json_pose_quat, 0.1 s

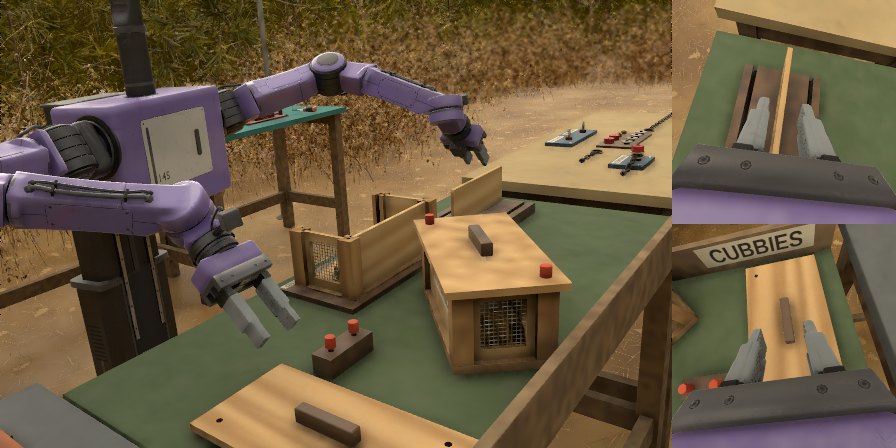R 585 -388 152, 73 -17 -67, -23 -97 1, 46. L 632 524 176, 16 70 -70, 97 -23 0, 36. Base. Camera 1011 -995 528, -44 84 -31, 89 44 -8
{"right": {"position": [0.585, -0.388, 0.152], "rotation": [0.049, 0.907, -0.103, 0.405], "gripper": 0.046}, "left": {"position": [0.632, 0.524, 0.176], "rotation": [0.243, -0.721, -0.573, -0.305], "gripper": 0.036}, "base": [0.000, 0.000, 0.000]}

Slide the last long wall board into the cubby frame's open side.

{"right": {"rotation": [0.050, 0.907, -0.104, 0.406]}, "left": {"position": [0.639, 0.552, 0.165], "rotation": [0.242, -0.721, -0.572, -0.308]}}
